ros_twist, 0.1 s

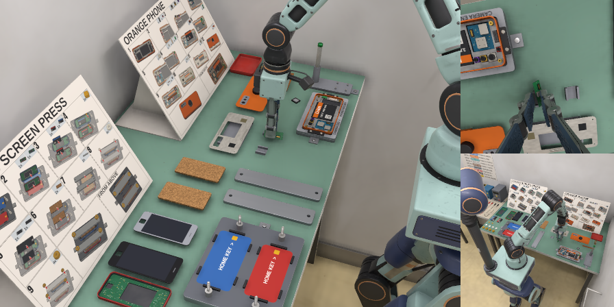R 463 -166 27, 0 -1 -100, -11 99 -1, 15. Base. Camera 178 984 933, 25 -72 -64, -94 -34 2

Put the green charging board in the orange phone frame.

twist: {linear: {x: 0.002, y: -0.001, z: -0.006}, angular: {x: 0.00, y: 0.00, z: 0.00}}
gripper: {position: 0.015}
cmd_vel: {linear: {x: 0.000, y: 0.000}, angular: {z: 0.00}}
